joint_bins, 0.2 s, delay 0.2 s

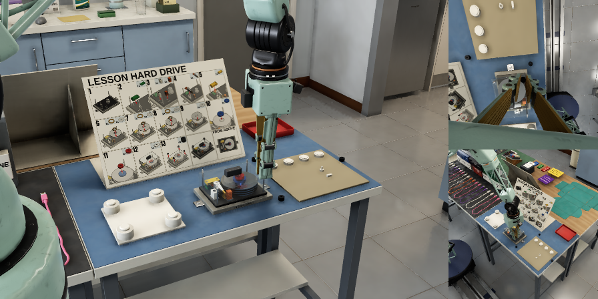R joints -7 55 105 0 20 -135, 786 99 83, 0 0 -100, -61 -79 0, 14. Torso joints 288. Base. Camera -110 -517 665, 69 57 -44, 64 -77 0

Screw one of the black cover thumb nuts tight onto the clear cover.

128 128 128 128 128 191 13 128 128 128 128
